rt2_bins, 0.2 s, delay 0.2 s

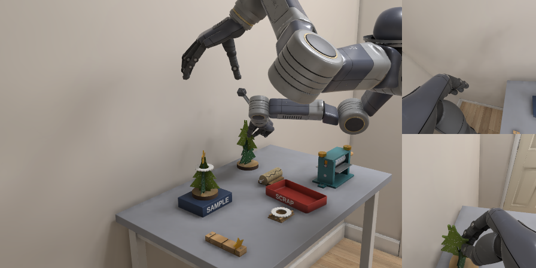R 646 -238 137, 60 -18 -78, -25 -97 3, 0, tips 15 39 124, 23 52 126, 6 53 125, -10 43 56, -22 42 51. L 461 309 472, 14 -8 -99, -86 -51 -8, 96, tips 15 12 123, 21 -106 124, 4 -106 125, -13 -107 122, -28 -104 102. Base. Camera -92 1168 652, 54 -78 -31, -83 -56 -4

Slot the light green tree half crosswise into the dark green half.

0 127 128 127 128 126 125 255 128 128 128 128 128 128 128 128 128 128 128 128 128 128 128 128 128 128 128 128 128 0 128 128 128 128 128 128 128 128 128 128 128 128 128 128 128 128 128 128
